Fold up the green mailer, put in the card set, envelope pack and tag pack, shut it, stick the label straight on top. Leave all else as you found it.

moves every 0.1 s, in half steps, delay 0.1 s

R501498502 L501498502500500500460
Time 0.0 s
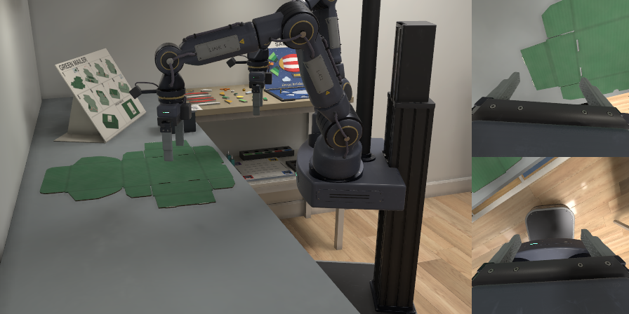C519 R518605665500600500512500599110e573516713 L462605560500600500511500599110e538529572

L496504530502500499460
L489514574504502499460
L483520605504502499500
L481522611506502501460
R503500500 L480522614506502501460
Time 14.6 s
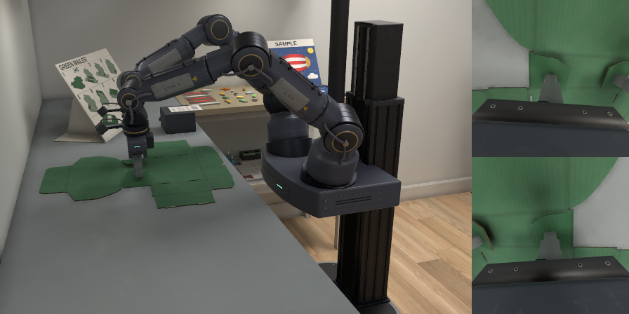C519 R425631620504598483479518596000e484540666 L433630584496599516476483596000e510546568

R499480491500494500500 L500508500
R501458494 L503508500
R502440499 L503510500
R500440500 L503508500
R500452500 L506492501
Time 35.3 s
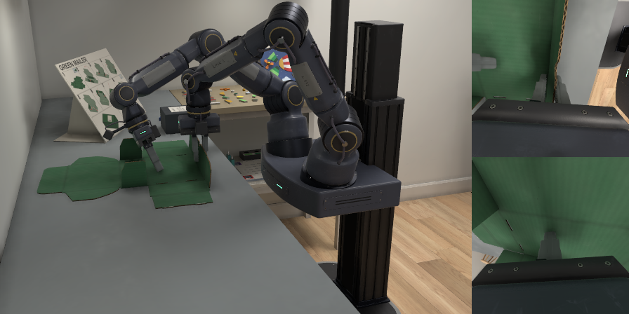C519 R446632601542589480476532592000e478551658 L474626604500600500597500524014e531529566

hold
L499500498500500500497
hold
R511528502 L503500500500500500497
hold
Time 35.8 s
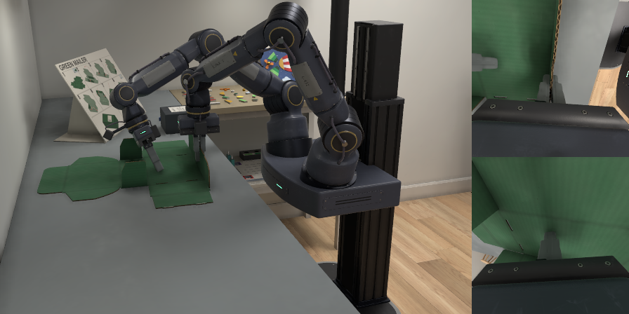C519 R446632601542588480476532592000e478551658 L474626604500600500597500524003e531529566

hold
R506516501 L503506500500500497504
R500504503503500498500 L503514500
R492484513503502500500 L503518500
R485460530502504506500 L503522500
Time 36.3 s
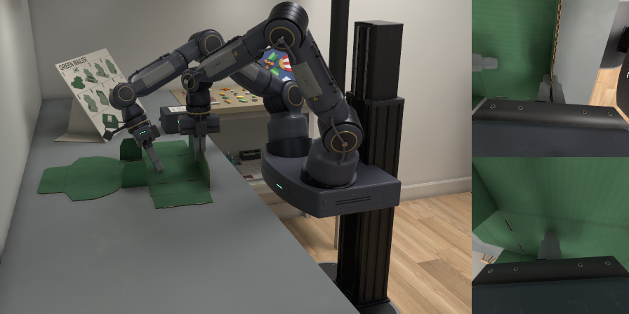C519 R446632601543588481476531592000e478551657 L474626604499600500597501524003e531529566

R480436551504504512500 L504526499
R480426565504504517500
R484424575504504519500 L504526499
R492430582504504519500
R508444587503506522500
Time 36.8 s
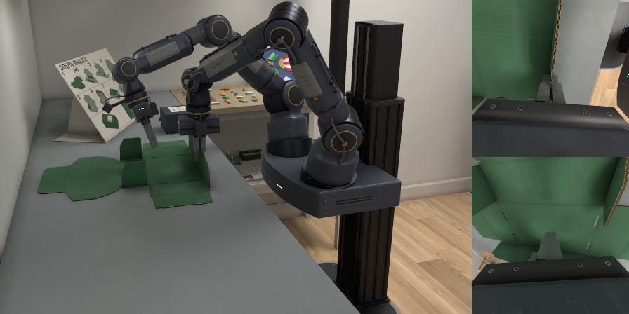C519 R441614617530594482476525594000e487536670 L474626604499600500597501524003e531529566

R524458593502506523500
R536466597502504523500
R541474593502504523500
R557484584501504519500
R574494573499502513500
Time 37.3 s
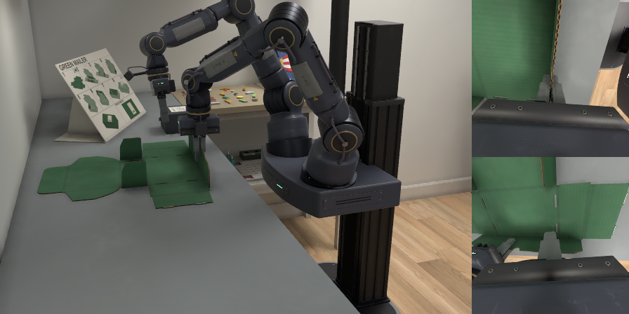C519 R447605639511598482476520595000e505523688 L474626604499600500597501524003e531530566

R588508558496502505500
R590524544
R570556529499500498500
R542578514
R518560505
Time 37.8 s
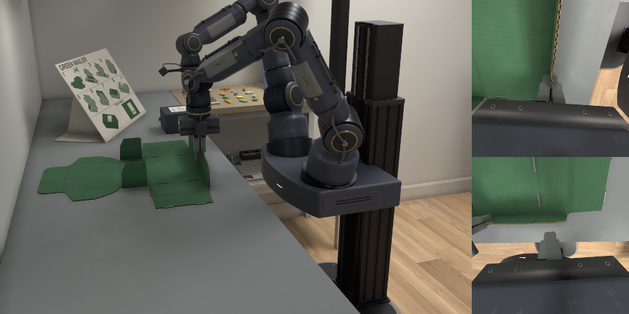C519 R469612653504598480476520595000e522519705 L474626604499600500597501524003e531530565

R506522501
R500502500
hold
hold
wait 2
R497500500
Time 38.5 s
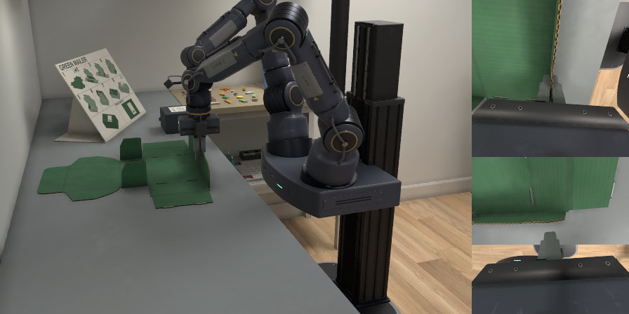C519 R470618654505598480477520595000e521519704 L474626604499600500597501524003e531530566

hold
R500500500
hold
hold
R483520497 L504522499
R464536494 L504520499
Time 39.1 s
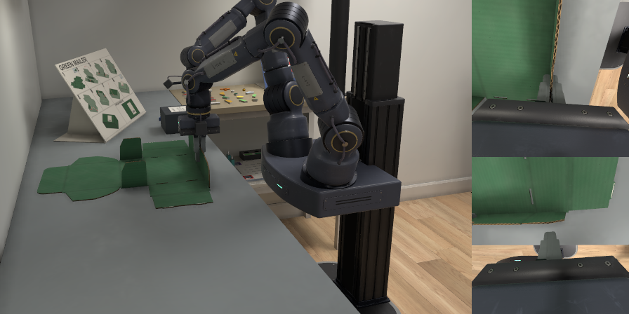C519 R470618654505598480476520595000e521519704 L474626604499600500597501524003e531530566

R448528488 L504518499
R439510479e454508456 L503516498
R442500463498500501500e457510452
R450500447
R473500434498502501500
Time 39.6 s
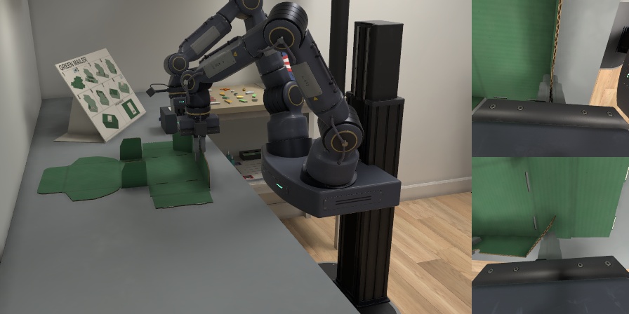C519 R455623648505598480476521595000e509521694 L474626604500600500597500524003e531530565

R494498426497502500500
R519498430494500499500 L506516498
R535498439493500500500
R548498454493500500500
R551498471
